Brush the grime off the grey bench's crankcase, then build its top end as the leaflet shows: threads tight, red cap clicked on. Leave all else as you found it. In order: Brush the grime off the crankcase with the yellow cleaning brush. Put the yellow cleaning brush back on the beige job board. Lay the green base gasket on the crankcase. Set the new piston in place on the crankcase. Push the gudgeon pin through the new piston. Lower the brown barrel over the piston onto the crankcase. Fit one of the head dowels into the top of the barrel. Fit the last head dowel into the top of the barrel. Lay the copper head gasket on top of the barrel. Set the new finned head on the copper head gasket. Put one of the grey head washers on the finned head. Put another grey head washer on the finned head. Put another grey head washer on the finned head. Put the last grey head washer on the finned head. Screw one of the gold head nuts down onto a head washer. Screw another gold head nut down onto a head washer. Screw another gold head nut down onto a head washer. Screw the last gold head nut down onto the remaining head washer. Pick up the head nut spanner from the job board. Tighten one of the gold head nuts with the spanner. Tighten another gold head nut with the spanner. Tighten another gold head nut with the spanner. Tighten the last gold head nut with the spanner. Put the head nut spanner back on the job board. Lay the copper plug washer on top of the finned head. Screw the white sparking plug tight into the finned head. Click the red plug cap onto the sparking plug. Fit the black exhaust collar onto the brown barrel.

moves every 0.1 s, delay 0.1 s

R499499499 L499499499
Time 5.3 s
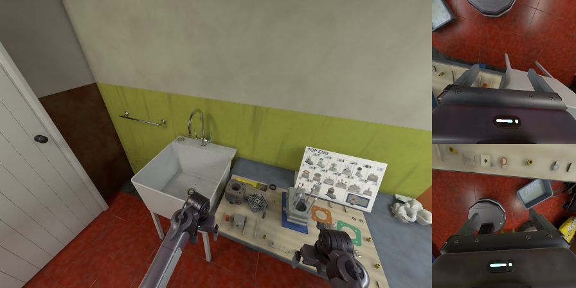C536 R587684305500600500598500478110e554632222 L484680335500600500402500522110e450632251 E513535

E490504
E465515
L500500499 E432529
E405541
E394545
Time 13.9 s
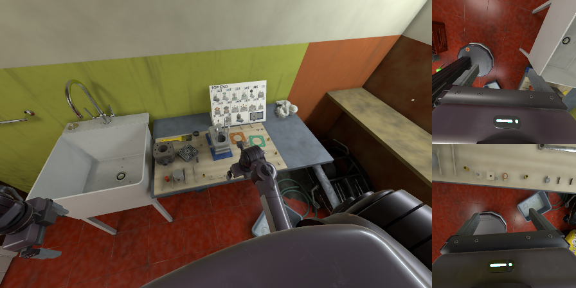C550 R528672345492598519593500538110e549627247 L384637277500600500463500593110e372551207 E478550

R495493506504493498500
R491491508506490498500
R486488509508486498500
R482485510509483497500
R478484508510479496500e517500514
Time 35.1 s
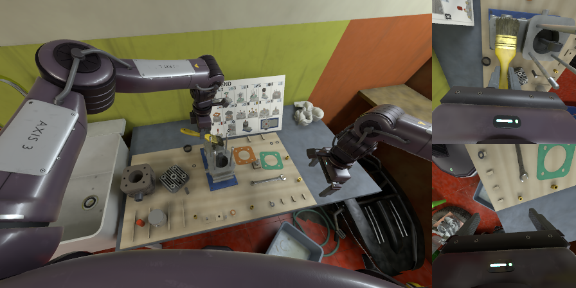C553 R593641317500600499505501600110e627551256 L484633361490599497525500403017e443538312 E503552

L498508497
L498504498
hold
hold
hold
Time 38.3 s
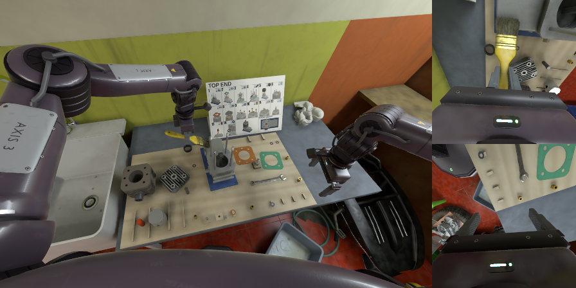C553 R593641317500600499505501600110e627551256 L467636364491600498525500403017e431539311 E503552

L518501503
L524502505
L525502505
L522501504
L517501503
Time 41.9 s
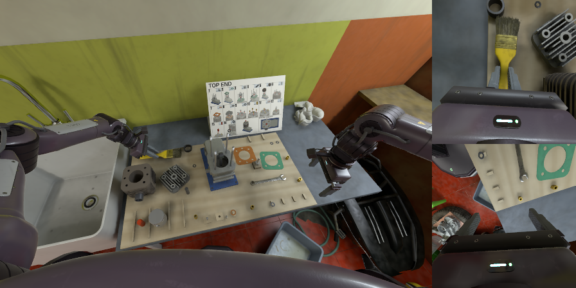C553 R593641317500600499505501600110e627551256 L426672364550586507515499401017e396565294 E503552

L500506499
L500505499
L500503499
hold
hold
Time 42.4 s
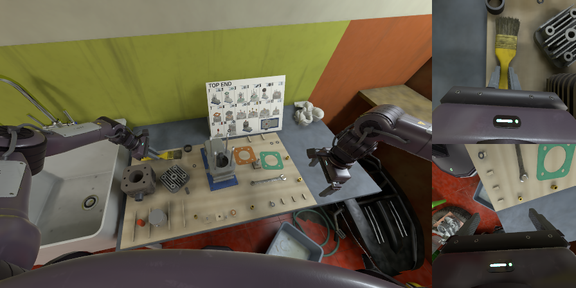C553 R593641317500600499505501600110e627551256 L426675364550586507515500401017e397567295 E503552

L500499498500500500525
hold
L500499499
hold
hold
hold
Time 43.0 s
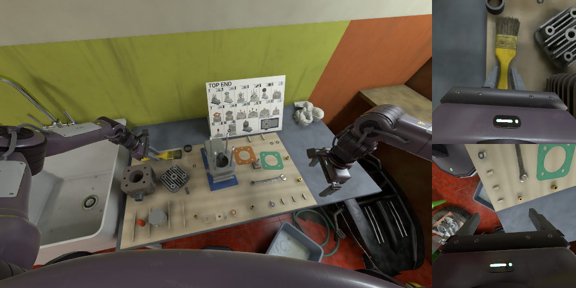C553 R593641317500600499505501600110e627551256 L426675364551586507515500401042e397567295 E503552

hold
hold
R499500500500500500460 L500498499
R497503503500500500460 L500493499
R494507507500500500460 L499485498500500501488
R488514515500499500460 L497474495500500503500
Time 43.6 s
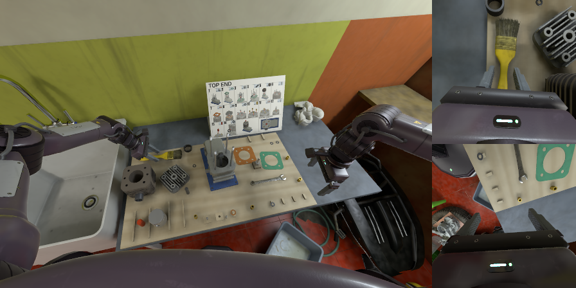C553 R592643319500600499505501600093e626551258 L426671364550586507515500401042e396565294 E503552

R483521523500498500460 L495464489499500506500
R478527530501498500460 L491456480498500512500
R474530535501498500472 L487452471497500518500
R473532536 L485450467497501521500
R473532536501498500500 L485450467496501521500e490474485
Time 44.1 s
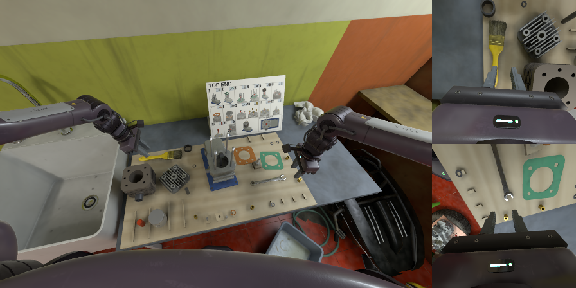C553 R580659336500600499502501600036e614557279 L421648353526596505514501401030e385546284 E503552

R476528532 L486454470496500519500
R480523526501499500500 L488461475497500517500
R487516517501499500500 L492472482498500512500
R493509510 L495483489498500507500
R497503504 L498492494499500504500
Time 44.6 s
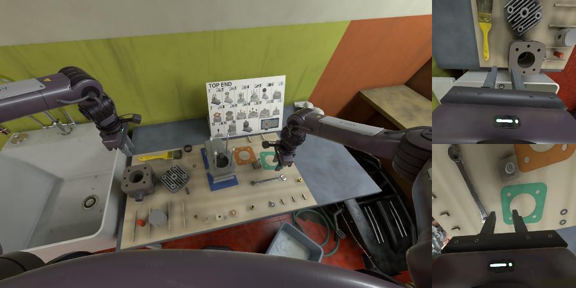C553 R571670349500600500500500600036e602564291 L415630342501600501514501401030e382539278 E503552

hold
L501499498
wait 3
R501500499
R502500499
hold
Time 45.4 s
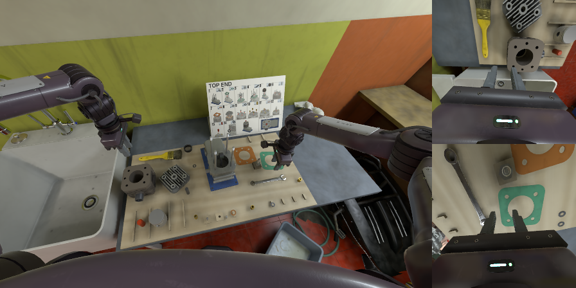C553 R570671350500600500500500600036e600565292 L415629341499600500514500401030e382538278 E503552

hold
hold
R500505499
R500511499500500499500
R500513499
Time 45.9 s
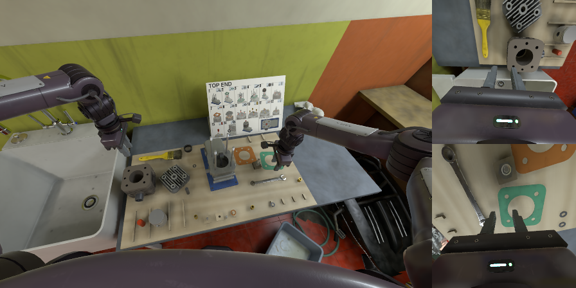C553 R570673350500600500500500600036e600565292 L415629341499600500514500401030e382538278 E503552

R499511499
R500507498
hold
hold
hold
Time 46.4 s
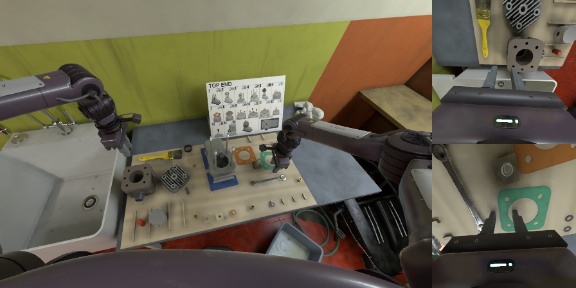C553 R570676350501600500500500600036e598568293 L415629341499600500514500401030e382538278 E503552

R500500499500499500464
hold
hold
hold
hold
hold
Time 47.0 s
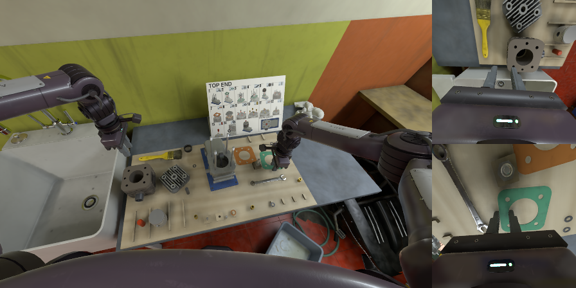C553 R570676350501600500499500600020e598568293 L415629341499600500514500401030e382538278 E503552

hold
hold
R501494499
R501485499
R501471499500495501500
R503459498500488500500e509475498
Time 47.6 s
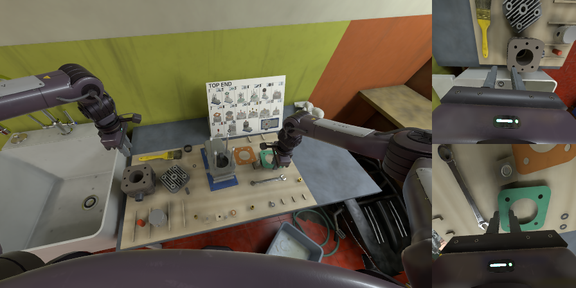C553 R570670349500600500496500600020e600564291 L415629341499600500514500401030e382538278 E503552

R505447499500480500500e509469499
R506441500500473500500e509467496
R502439499500469500500e505464496
R496439497499468500500e499457498
R486441494499468500500e493454499
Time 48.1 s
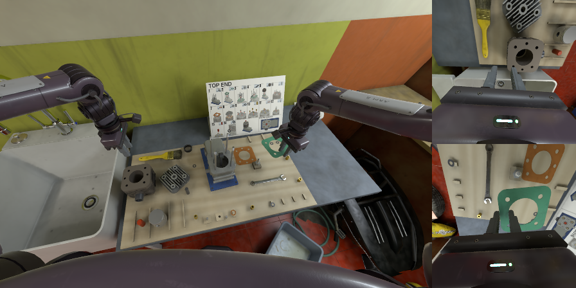C553 R571638349500600500447500585020e605543288 L415629341499600500514500401030e382538278 E503552

R477444493500468500500e489459500
R468450490500468500500e485463501
R461455488500468500500e481467503
R454465486500468500500e475469505
R448476485500467500500e470473508
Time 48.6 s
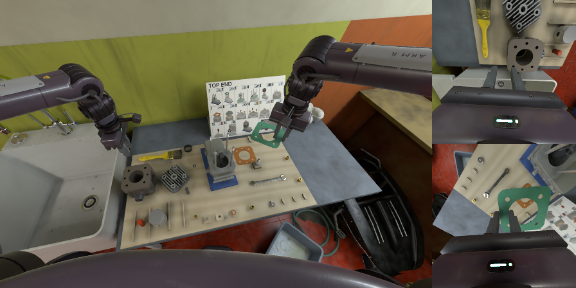C553 R552612344500600501407500538020e597523288 L415629341499600500514500401030e382538278 E503552

R444487483500468500500e468482511
R443495482500470500500
R449499484500473500500
R457500486500477501500
R470500490500484501500
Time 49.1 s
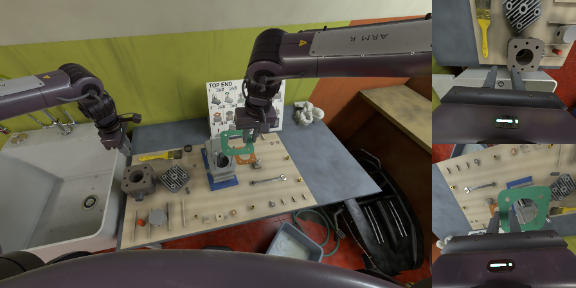C553 R523608336500600501401500483020e582516294 L415629341499600500514500401030e383538278 E503552

R483500493500491501500
R493499496500496501500
hold
hold
hold
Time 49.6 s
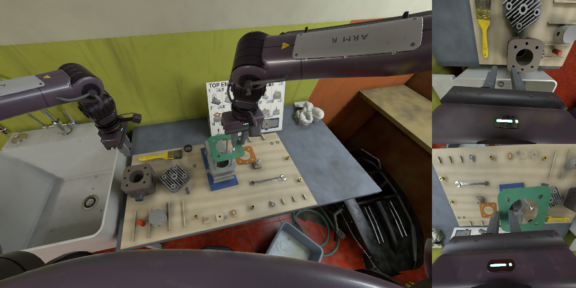C553 R518608334500600501403500474020e578516295 L415629341499600500514500401030e382538278 E503552

R500502504
R498504510
R497506516
R496507519
R496507515
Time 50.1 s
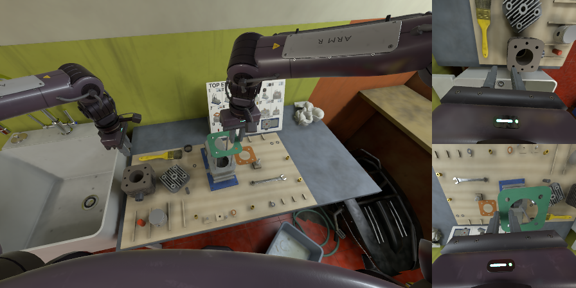C553 R516611341500600500403500475020e574518297 L415629341499600500514500401030e383538278 E503552

R498506510501499501500
R500503504
hold
hold
hold
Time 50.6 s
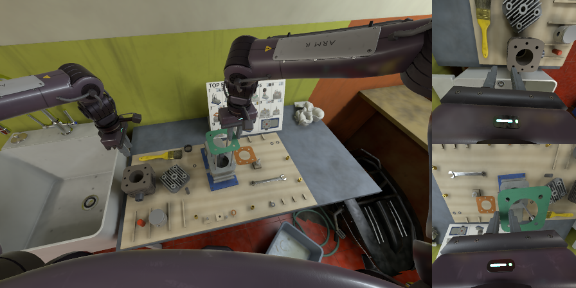C553 R516613344499600501403499474020e572520298 L415629341499600500514500401030e382538278 E503552

R500501499
R500503500
R501505499
R501506498
R502506498
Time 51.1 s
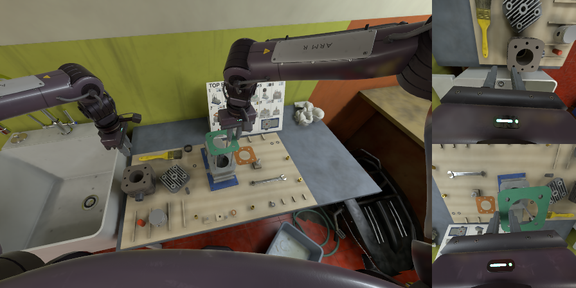C553 R515615344499600501403499474020e572521299 L415629341499600500514500401030e383538278 E503552

R501505499
hold
hold
hold
R502501498
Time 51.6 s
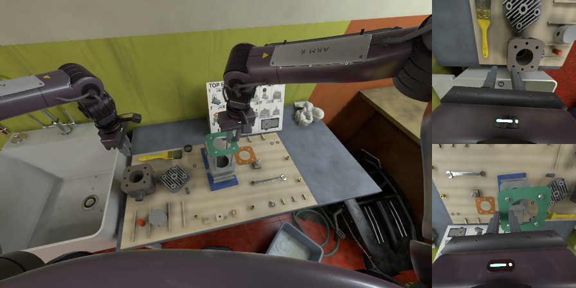C553 R515617344499600501403499474020e572522299 L415629341499600500514500401030e383538278 E503552

R502504498
R502511498
R501517499
R501520499e493509505
R501521499
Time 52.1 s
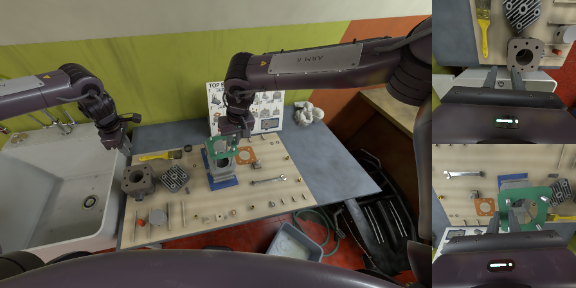C553 R515623344499600501403499474020e572524300 L415629341499600500514500401030e382538278 E503552

R501521498
R501520498
R501516498
R501511499
R501505499
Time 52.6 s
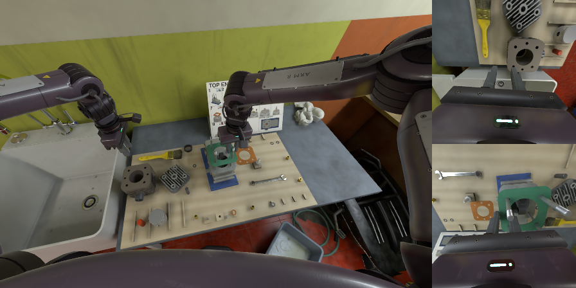C553 R515633344499600501403499474020e570529302 L415629341499600500514500401030e382538278 E503552

R501501499
hold
hold
R501499499500500500511
hold
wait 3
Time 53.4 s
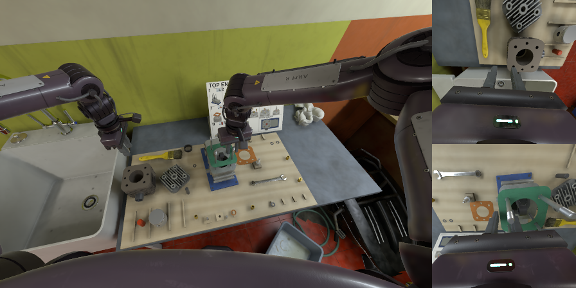C553 R515634344499600501403499474031e570530303 L415629341499600500514500401030e383538278 E503552

hold
R501498498
R501493498
R501485499
R501474499
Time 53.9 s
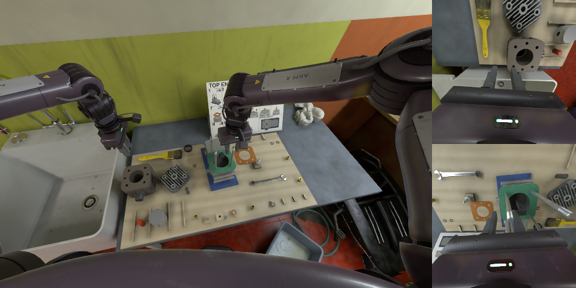C553 R515632344499600501403499474031e570529302 L415629341499600500514500401030e383538278 E503552

R501464499
R501458499
R499458498501500501500
R485467497508498504500
R470478497516495507500e507488493
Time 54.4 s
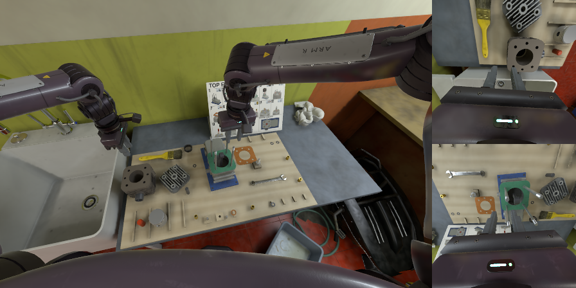C553 R515614344498600502403499474031e573520298 L415629341499600500514500401030e383538278 E503552

R460486497523493509500e505493495
R454490496527493511500e501498498
R453492495528493511500e494500502
R455494494527493510500e486502505
R460504490524494508500e477507509
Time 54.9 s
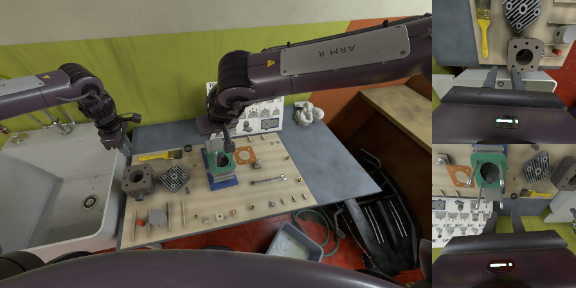C553 R493606343479588542408497461031e574516296 L415629341499600500514500401030e383538279 E503552

R466516486519496506500e470513512
R475533482511498504500e467521514
R483547478e467529514
R488553476e468534513
R491554476e470536510
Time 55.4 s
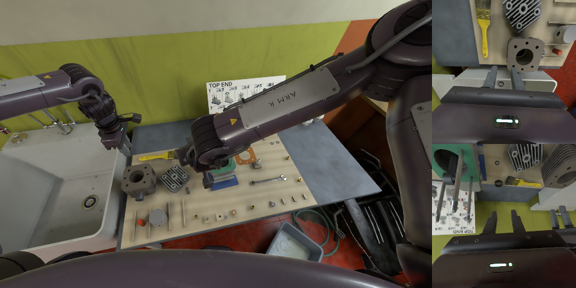C553 R475623333468571563411500455031e554529304 L415629341499600500514500401030e383538279 E503552

R492555476
R492554476e483551506
R493547478e496557506
R495540481e500550501
R497528487e502535499
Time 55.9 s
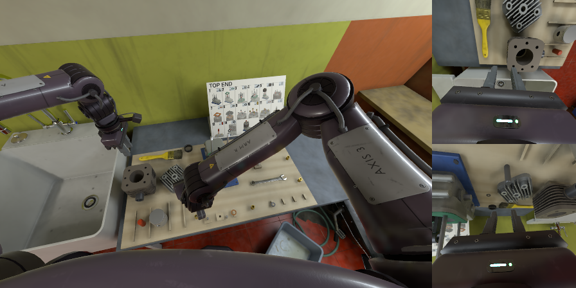C553 R470652321468571563411500455031e547555306 L415629341499600500514500401030e383538279 E503552

R498516491e500519498
R500507495
hold
hold
hold
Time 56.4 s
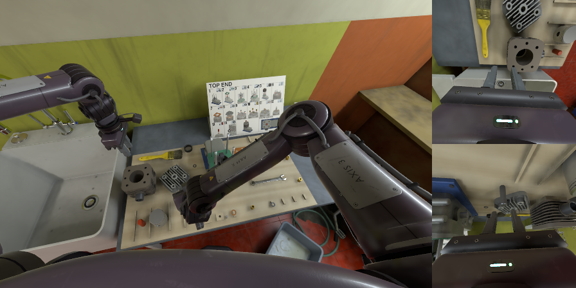C553 R469659318468571563411500455031e546561306 L415629341499600500514500401030e383538279 E503552

hold
hold
R500503500
R500508500e501508499
R500512499e504514498
R501514499e501512498
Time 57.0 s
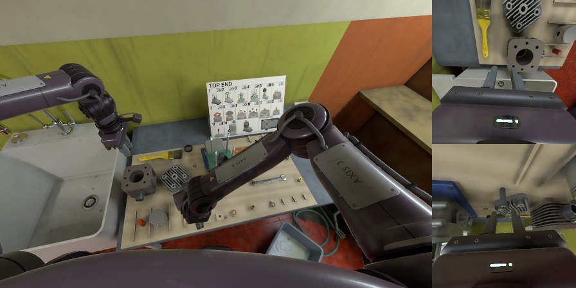C553 R469662319468571563411500455031e547564306 L415629341499600500514500401030e383538279 E503552

R501513499501500501500e497508498
R500509499e498507498
R500504499
hold
hold
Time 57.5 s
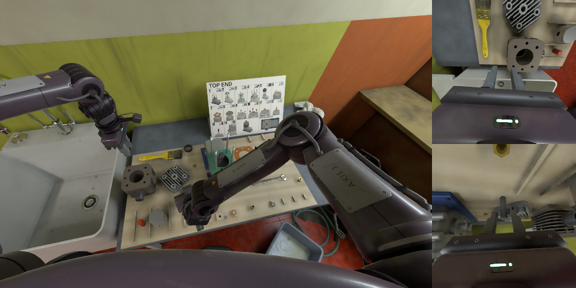C553 R469666319468570564411500455031e547567305 L415629341499600500514500401030e383538279 E503552

hold
R501499499500500500469
hold
hold
hold
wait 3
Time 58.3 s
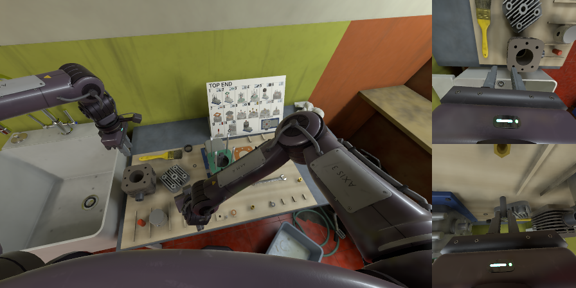C553 R469666319468570563411500455014e547567305 L415629341499600500514500401030e383538279 E503552

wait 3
R501494499 L502499497500494500540
R502486499 L503499495500486500540
R508475499498500499500 L505499491500475500540
R516466499496500498500 L506499489500464500540
R528462499495500498500 L508499487500457500540e498501497
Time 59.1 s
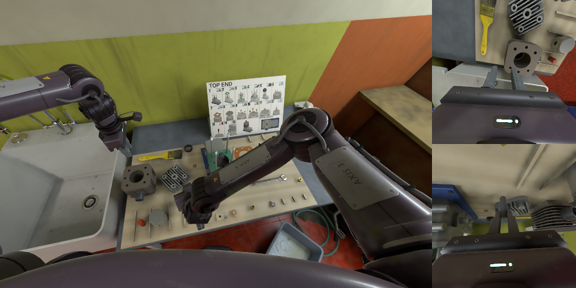C553 R470661319468571562411500455014e551565306 L416629339499600500536500407036e382539278 E503552

R538460499493500497500 L508500485500454500500
R542459499491500495500 L508500486500453500500
R544459499491501495500 L508501486500452500500
R546463498491501495500 L507502486500452500500
R550469498491500495500e548471483 L508503484500455500500
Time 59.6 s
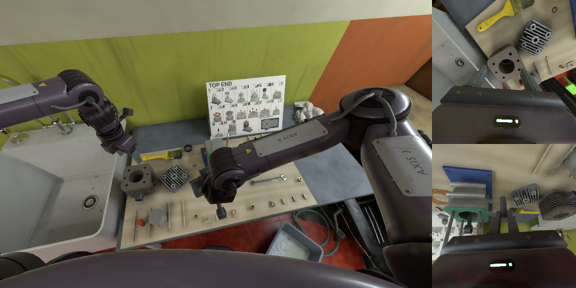C553 R489638319473581552411499455014e574552305 L420630333500600499595500467076e379541275 E503552

R555478499491500495500e552477476 L514510474500468501500
R559487499491500495500e554485469 L521518463500483501500
R561495498490500495500e551492465 L524526456500493500500
R561499498491500496500e547498461 L525531454
R560501499491500496500e542500459 L525534453
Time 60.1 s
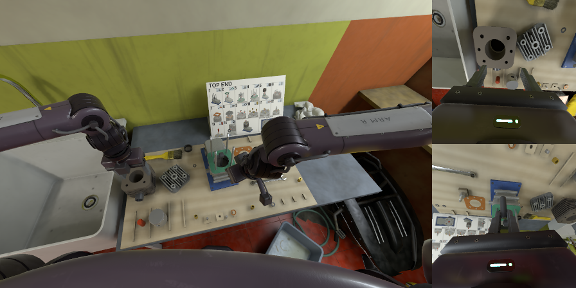C553 R523628319482592535411500455014e608541286 L430640314500600499598500518076e376547271 E503552

R560501499491500495500 L525533454
R560500499491500495500 L523530458
R561500499491500495500 L519525465
R561501499492501495500 L513518475
R560500499492501495500 L508511484
